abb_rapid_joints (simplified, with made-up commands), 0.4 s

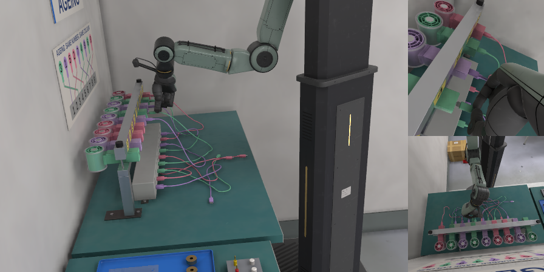R joints -63 11 94 -22 -100 100, 363 421 170, -13 31 -94, 76 -58 -29, 0, tips 21 46 129, 25 64 132, 8 54 77, -13 52 68. Torso joints 841. Base. Camera -1086 1090 713, 80 -47 -38, -53 -84 -7
MoveAbsJ [-63.1,11.2,94.4,-21.7,-100.2,99.8], v10, fine, tool0;
g_MoveTo 0.0;
Set_thumb [21.3,46.2,128.7];
Set_index [24.8,64.0,131.9];
Set_middle [8.2,53.8,77.0];
Set_ring [-13.5,51.5,68.1];
Set_torso [841.1];
Set_base [0.0,0.0,0.0];

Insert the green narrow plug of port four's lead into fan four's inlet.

MoveAbsJ [-64.0,13.0,91.5,-23.5,-99.7,100.5], v30, fine, tool0;
Set_thumb [22.4,50.8,126.4];
Set_index [26.2,57.6,128.5];
Set_middle [8.1,53.9,76.8];
Set_ring [-13.5,51.5,69.1];
Set_base [-0.1,0.0,0.0];
